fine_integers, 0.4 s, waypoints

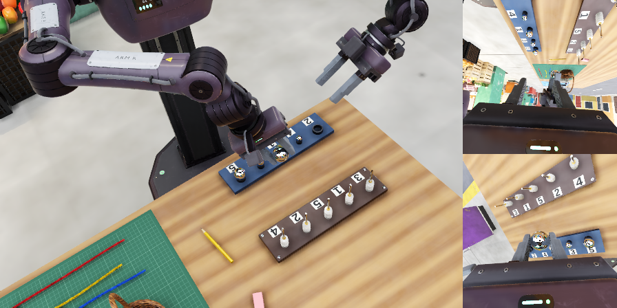R 557 99 166, 5 41 -91, -16 -90 -41, 34. L 496 246 233, 0 -79 -61, 100 0 0, 50. Camera 1107 -106 951, -60 11 -79, 37 92 -15
55729,9921,16561,-27074,2279,-288,3391,49614,24637,23265,16704,16786,-8255,5014

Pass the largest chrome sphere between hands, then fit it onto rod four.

61112,7433,16255,-26828,6305,-1209,40,49587,25579,23494,16742,16778,-8233,5014
